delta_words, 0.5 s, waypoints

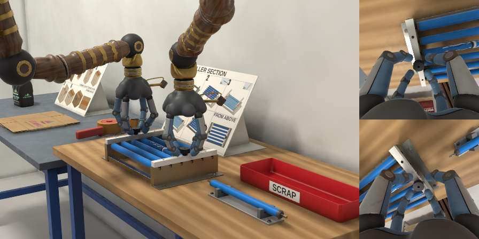R 6 484 1691, 0 100 0, -73 0 -69, 51, tips 0 -35 179, 35 0 178, 0 35 178, -36 0 179. L -163 483 1956, 0 100 0, 92 0 -40, 51, tips 0 36 179, 36 0 178, 0 -35 178, -35 0 178. Base. Camera 582, -1 23 97, 100 2 0

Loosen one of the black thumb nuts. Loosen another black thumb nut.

R left 1 down 1 away 1 cw 54 open 1t500500500i501500500m500501500r499500500 L away 1 cw 54 open 1t500501500i501500500m500499500r498500501 B500500500
